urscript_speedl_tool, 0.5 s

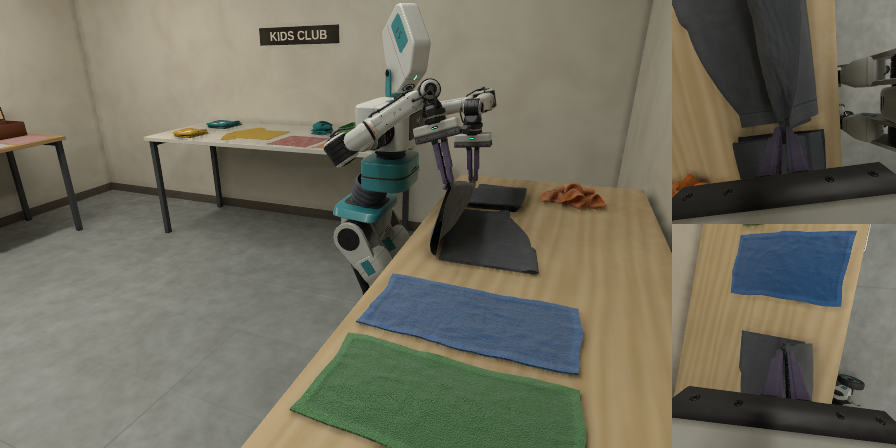R 314 384 1321, 20 94 -28, -88 30 36, 6. L 503 495 1714, 7 100 -4, -90 8 42, 8. Base. Camera 1436, -1 36 93, 100 3 0

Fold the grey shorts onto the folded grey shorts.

speedl(in_tool([0.000, 0.000, 0.000, 0.00, 0.00, 0.00]), a=5) # right
rq_move(255) # right
speedl(in_tool([0.000, 0.000, 0.000, 0.00, 0.00, 0.00]), a=5) # left
rq_move(244) # left
set_base([0.084, 0.000, -0.004])
